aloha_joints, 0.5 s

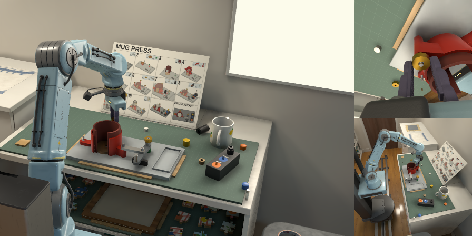R joints -20 29 -26 93 -6 72 17, 578 20 976, 0 0 -100, -73 -68 0, 25. Torso joints 442. Base. Camera -823 -572 1762, 86 22 -46, 27 -96 5
[-0.346, 0.507, -0.446, 1.620, -0.109, 1.261, 0.305, 0.35, 0.442, 0.000, 0.000, 0.000]

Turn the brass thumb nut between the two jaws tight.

[-0.265, 0.477, -0.305, 1.641, -0.183, 1.234, -0.128, 0.51, 0.442, 0.000, 0.000, 0.000]
